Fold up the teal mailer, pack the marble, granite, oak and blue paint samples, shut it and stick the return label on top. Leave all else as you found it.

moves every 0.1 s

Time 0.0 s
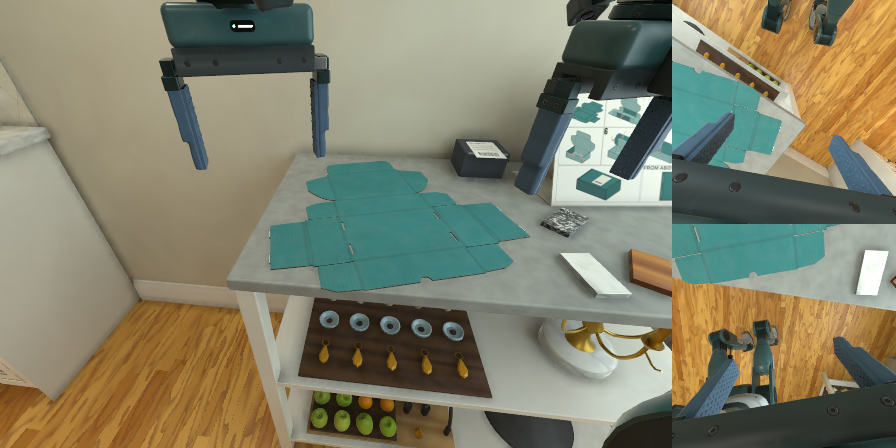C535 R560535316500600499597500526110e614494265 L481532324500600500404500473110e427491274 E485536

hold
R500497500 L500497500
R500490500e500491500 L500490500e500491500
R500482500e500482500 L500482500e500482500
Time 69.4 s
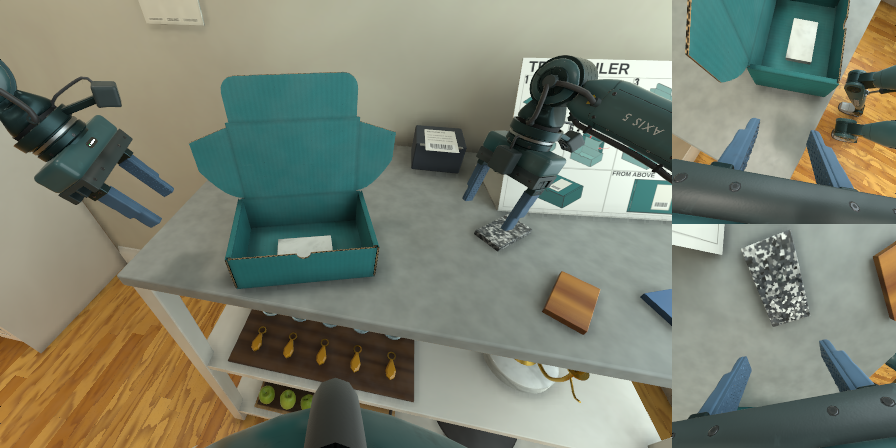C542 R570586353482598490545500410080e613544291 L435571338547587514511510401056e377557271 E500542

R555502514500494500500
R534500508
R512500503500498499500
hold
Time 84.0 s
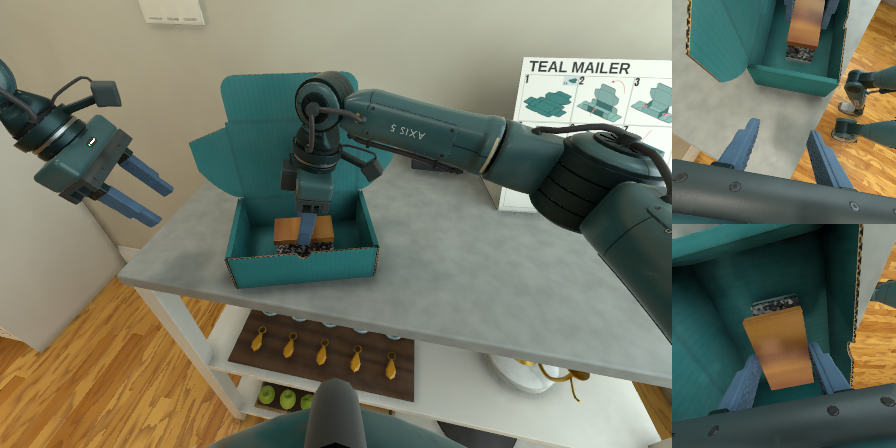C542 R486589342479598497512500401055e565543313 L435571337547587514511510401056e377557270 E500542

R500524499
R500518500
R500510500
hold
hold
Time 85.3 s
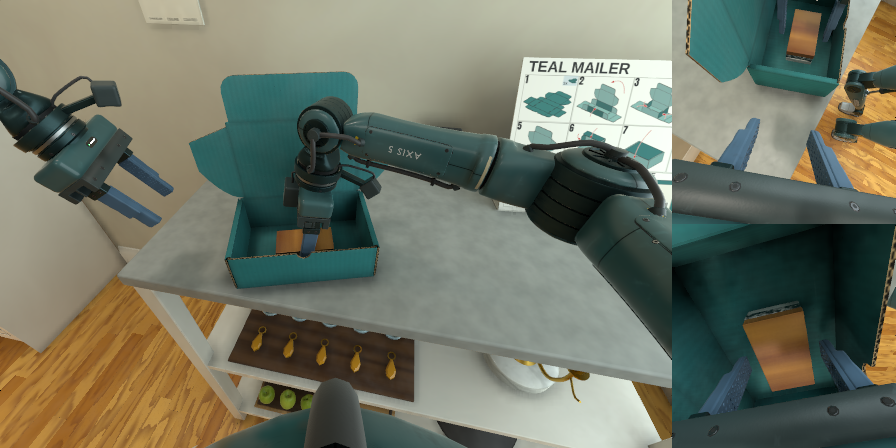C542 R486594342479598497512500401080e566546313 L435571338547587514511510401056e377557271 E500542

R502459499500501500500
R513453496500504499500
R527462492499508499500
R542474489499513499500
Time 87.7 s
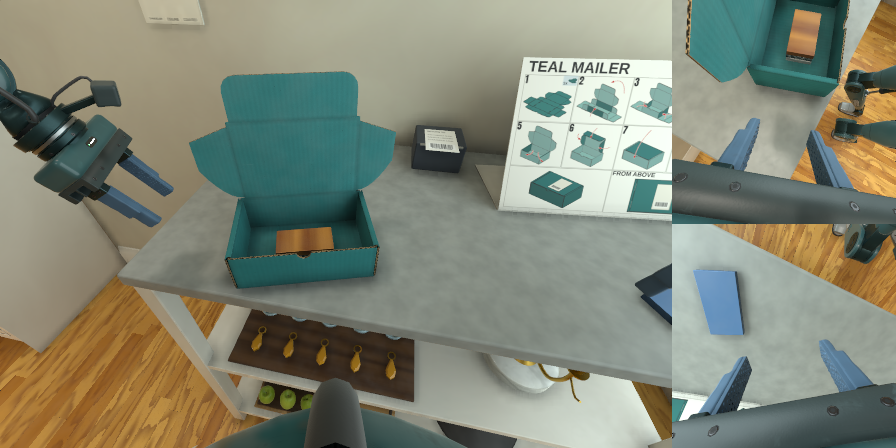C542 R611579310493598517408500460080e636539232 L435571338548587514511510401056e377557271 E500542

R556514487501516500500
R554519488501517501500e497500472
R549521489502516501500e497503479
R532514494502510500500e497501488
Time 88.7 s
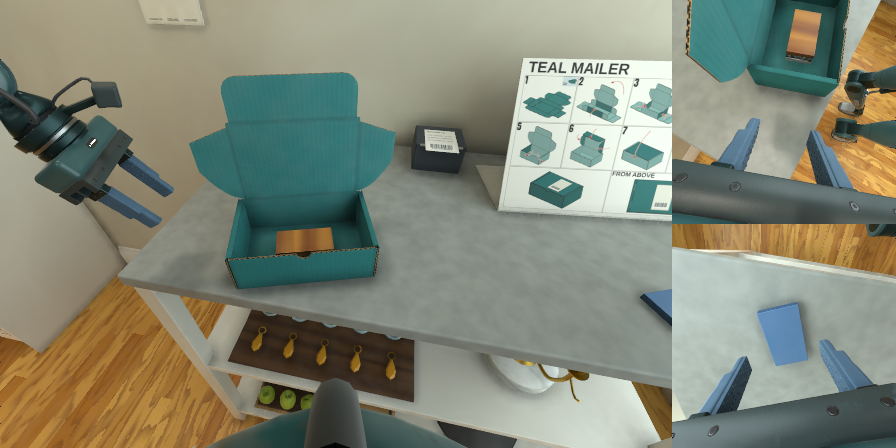C542 R633587305496598521402500483080e635539219 L435571338547587514511510401056e377557270 E500542

R499499500
hold
hold
hold
R498512503
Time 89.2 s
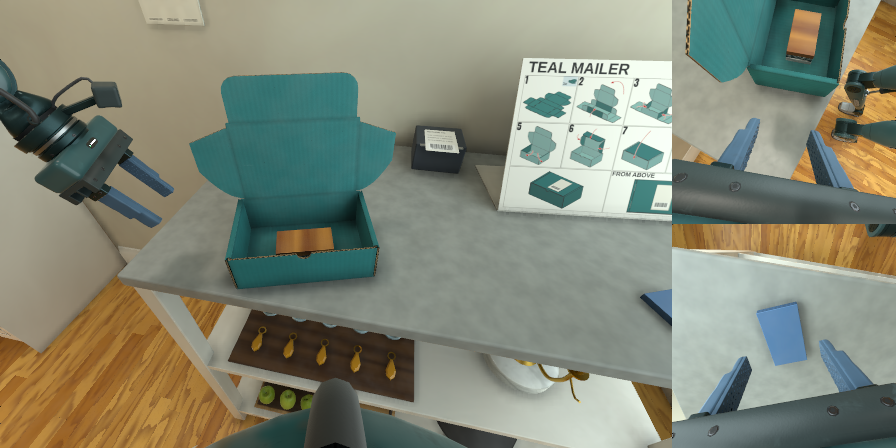C542 R633586305496598521402500483080e635539219 L435571338547587514511510401056e377557270 E500542

R497524506
R497529507
R499527506
R499522504
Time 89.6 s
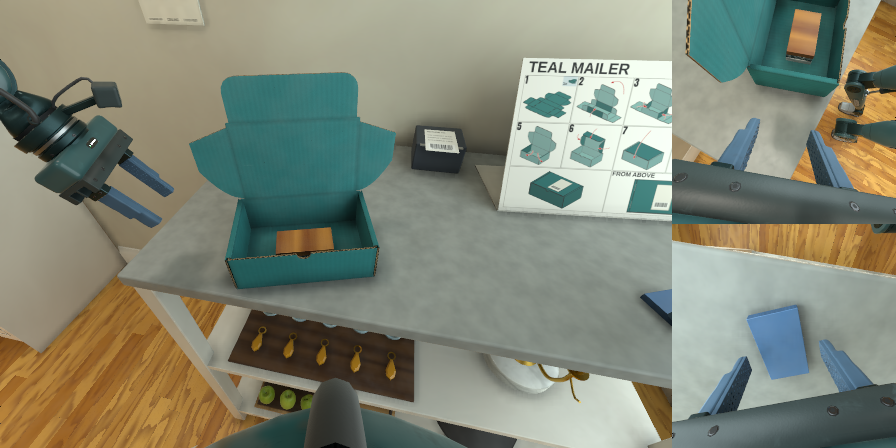C542 R632597308496598520402500483080e635538222 L435571338547587514511510401056e377557270 E500542

R499517503
R500510502500500500500
hold
hold
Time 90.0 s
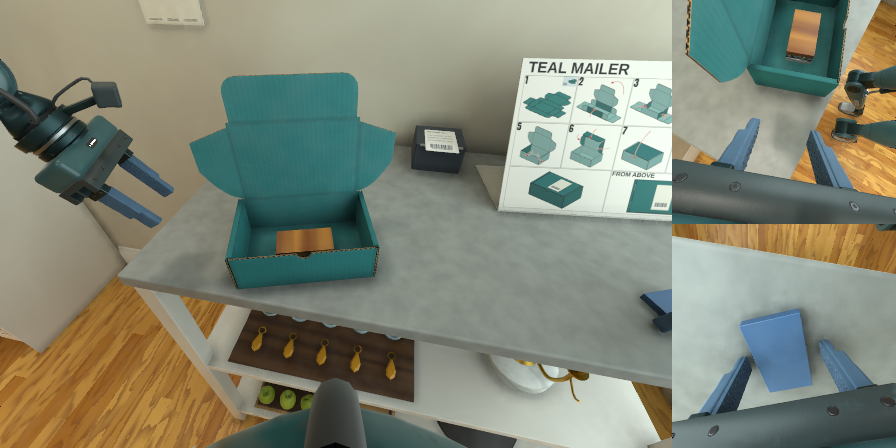C542 R631602309496598520402499483080e635538223 L435571338547587514511510401056e377557270 E500542

R500500500
hold
R500500500500500500460
R500500500500500500460
R500500500500500500460
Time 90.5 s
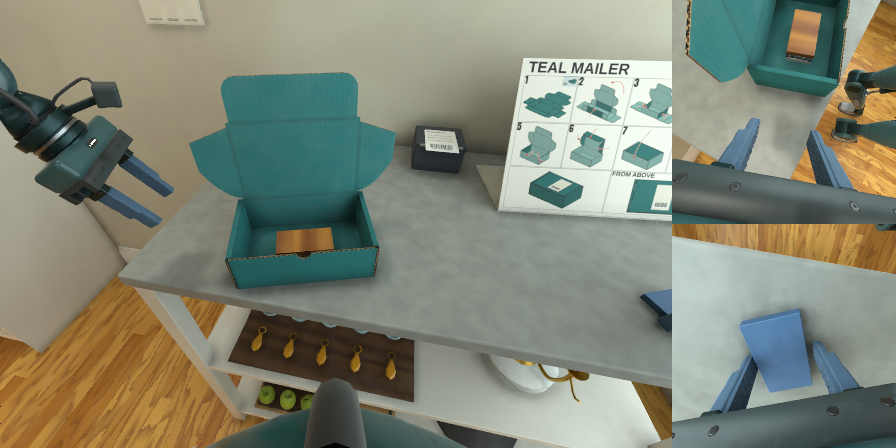C542 R631601309496598520401499483060e635538223 L435571338547587514511510401056e377557270 E500542

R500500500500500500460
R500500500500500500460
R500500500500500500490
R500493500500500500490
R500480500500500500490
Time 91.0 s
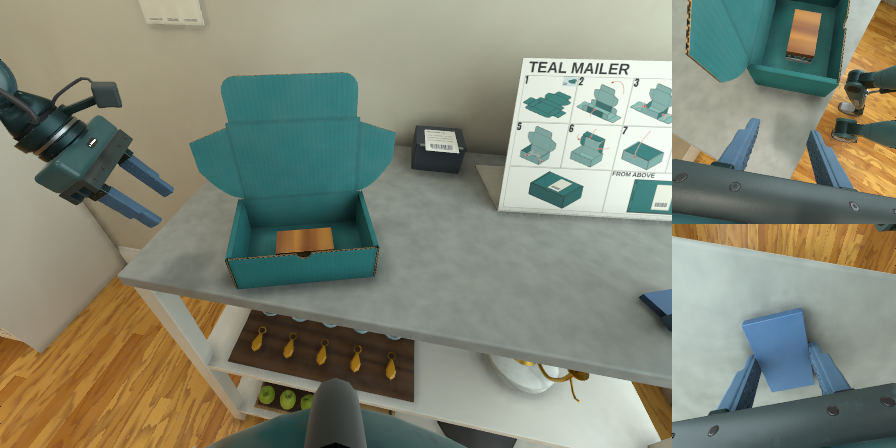C542 R631601309496598520401499483055e635538223 L435571338547587514511510401056e377557270 E500542

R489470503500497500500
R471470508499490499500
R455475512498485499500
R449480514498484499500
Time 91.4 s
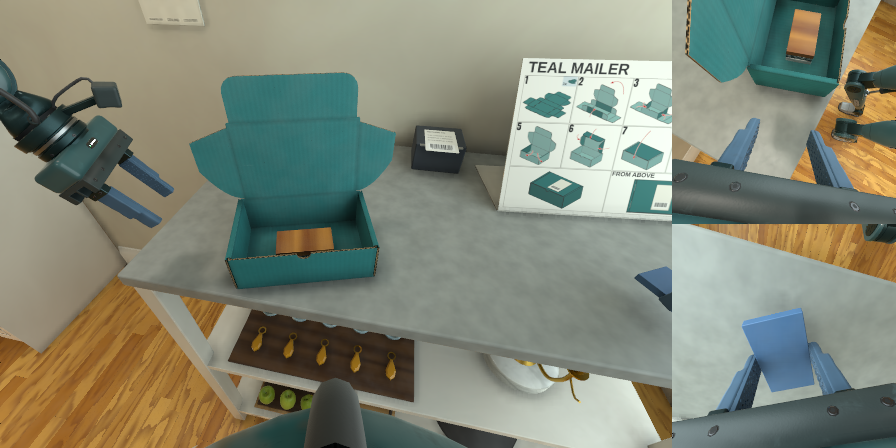C542 R621589311495598519404500471056e636539227 L435571338547587514511510401056e377557270 E500542

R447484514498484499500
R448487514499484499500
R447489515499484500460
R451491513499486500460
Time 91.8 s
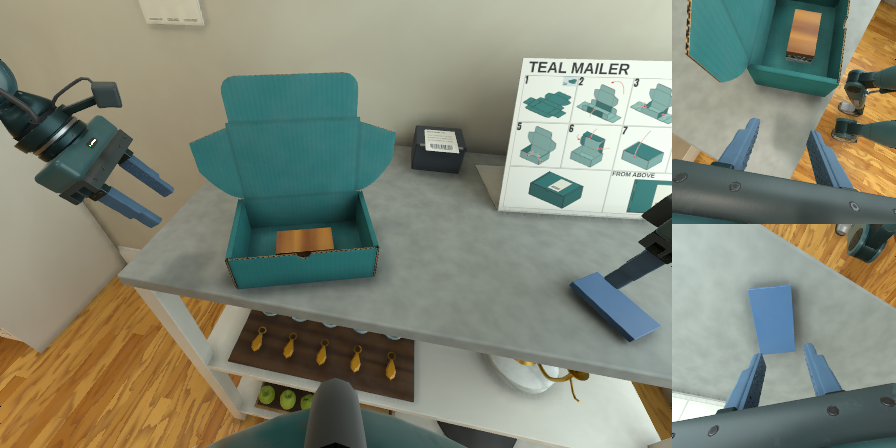C542 R599583317493599515414501450044e636540242 L435571338547587514511510401056e377557271 E500542

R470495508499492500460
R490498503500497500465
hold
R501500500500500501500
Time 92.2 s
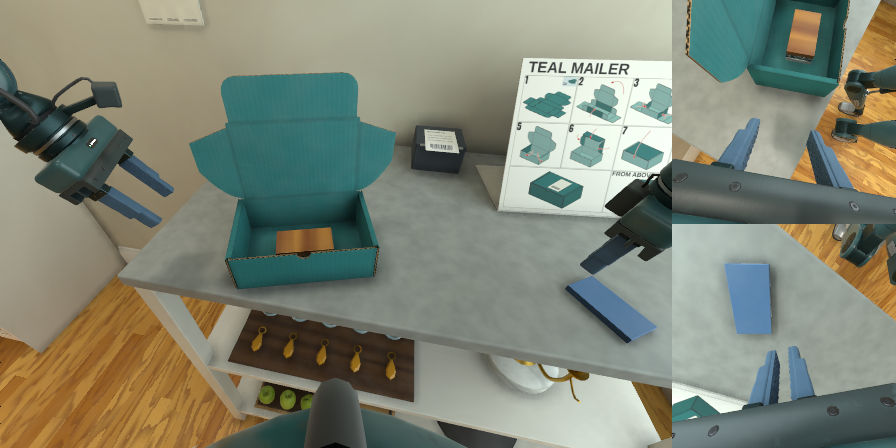C542 R592582319492599514418501443008e635540248 L435571338547587514511510401056e377557271 E500542

hold
hold
R516501491501506500540
R532504482502512501540
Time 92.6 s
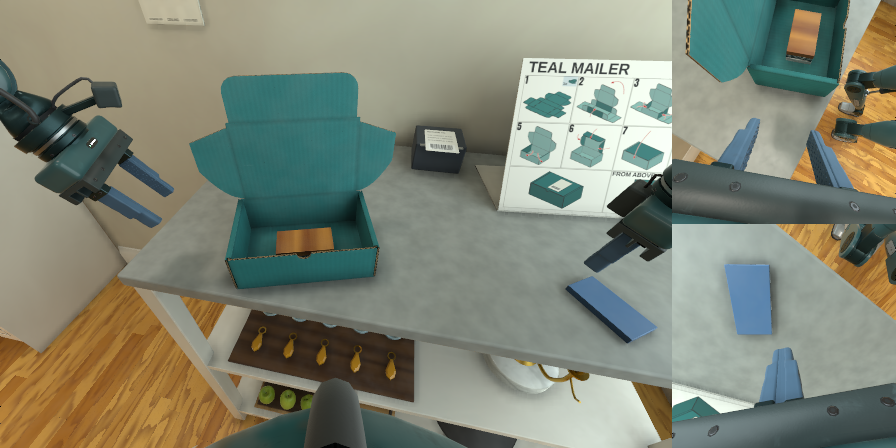C542 R594582318492599514416501446000e636540246 L435571337547587514511510401056e378557270 E500542

R539510478503515502540
R534515482503513502540
R520511490501508501540
R508505496500503500540
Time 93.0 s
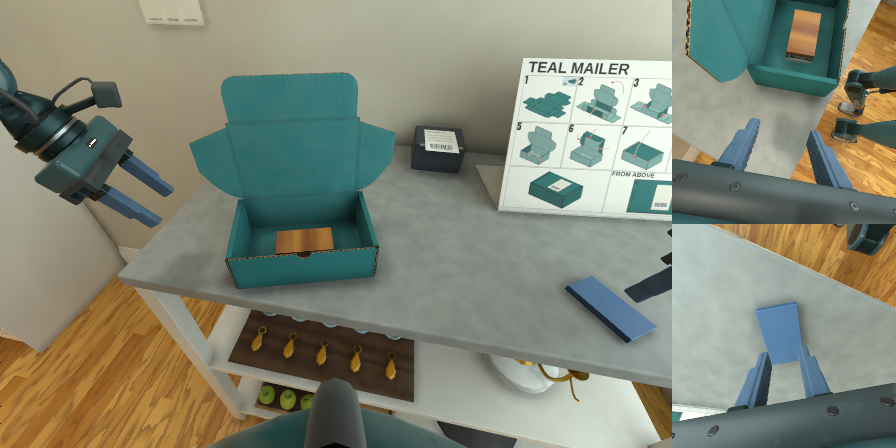C542 R607586311492598519408500461035e636538230 L435571338547587514511510401056e377557271 E500542

R501500500500501500540
R500500500500500500536
hold
hold
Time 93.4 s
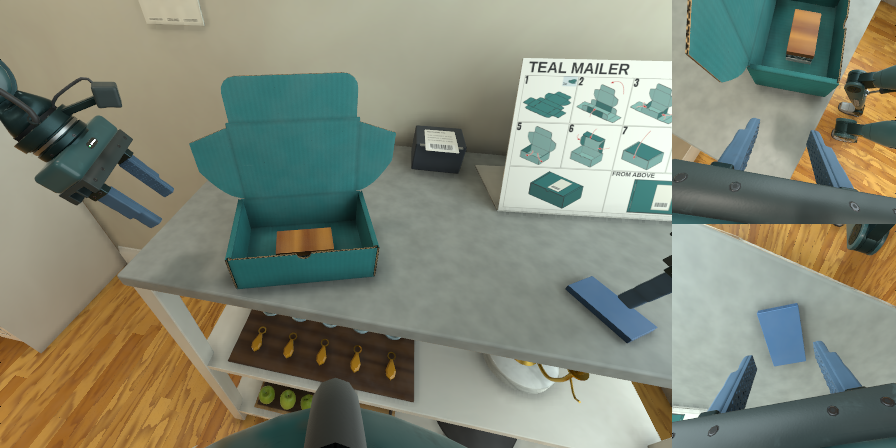C542 R607587311492598519408500462071e636538229 L435571338547587514511510401056e377557270 E500542

hold
R498512503500502500500
R496524506500503500500
R496529506
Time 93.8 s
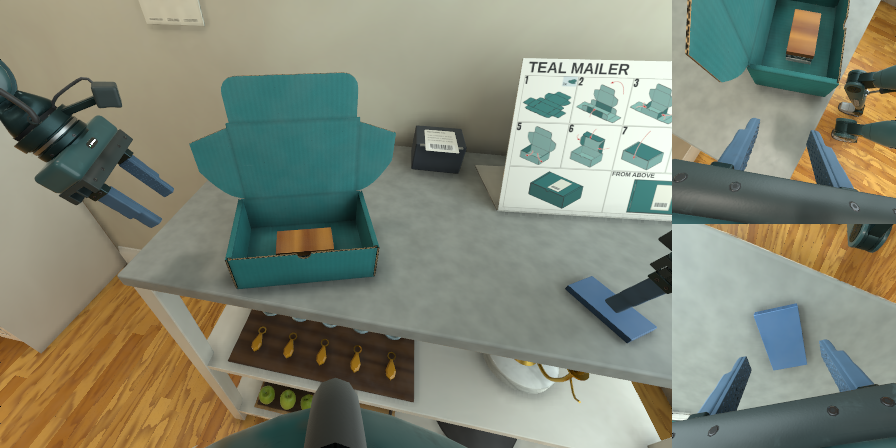C542 R606591312492598519407500464080e636538231 L435571338547587514511510401056e377557270 E500542

R498526505500501500500
R498522504
R499517504
R499510502
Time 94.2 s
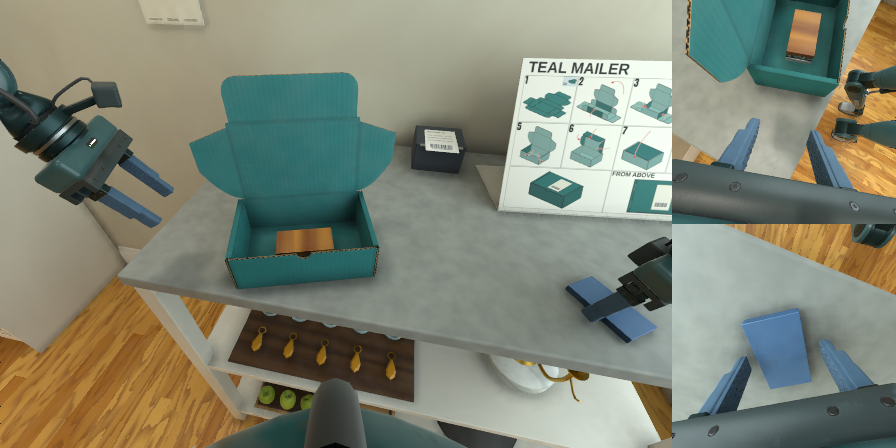C542 R605601314492598519406500465080e636539234 L435571338547587514511510401056e377557270 E500542

hold
hold
hold
R500500500500500500460
R500500500500500500460
